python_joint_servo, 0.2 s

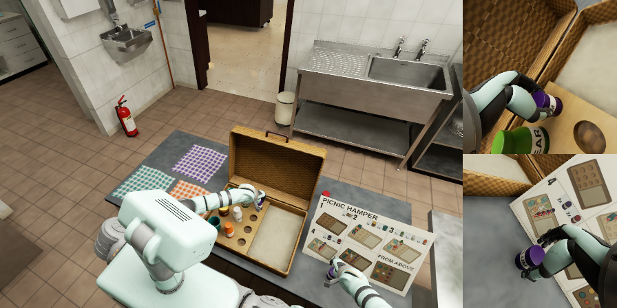R joints 35 81 -75 96 53 -15 40, 415 -417 850, -1 0 -100, 96 29 -1, 59, tips 13 3 105, 18 75 106, 3 75 106. L joints 56 6 -50 47 39 -58 50, 597 -12 866, 1 3 -100, -95 30 -1, 29, tips 12 -18 104, 16 -59 105, 3 -60 106. Torso joints 348. Base. Camera -102 -247 1944, 63 34 -70, 44 -90 -5
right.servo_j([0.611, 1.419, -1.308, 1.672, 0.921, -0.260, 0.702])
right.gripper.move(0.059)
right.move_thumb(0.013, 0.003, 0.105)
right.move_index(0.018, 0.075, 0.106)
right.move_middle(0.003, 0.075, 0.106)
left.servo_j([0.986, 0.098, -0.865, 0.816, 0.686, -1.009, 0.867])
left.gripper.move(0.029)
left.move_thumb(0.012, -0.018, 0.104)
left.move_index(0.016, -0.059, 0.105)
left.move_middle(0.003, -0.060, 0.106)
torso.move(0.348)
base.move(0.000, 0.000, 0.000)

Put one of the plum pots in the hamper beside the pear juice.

right.servo_j([0.603, 1.408, -1.303, 1.660, 0.912, -0.257, 0.702])
right.move_thumb(0.013, 0.004, 0.105)
left.servo_j([0.988, 0.089, -0.869, 0.788, 0.681, -0.983, 0.856])
left.gripper.move(0.014)
left.move_thumb(0.014, -0.050, 0.092)
left.move_index(0.016, -0.039, 0.098)
left.move_middle(0.004, -0.047, 0.101)
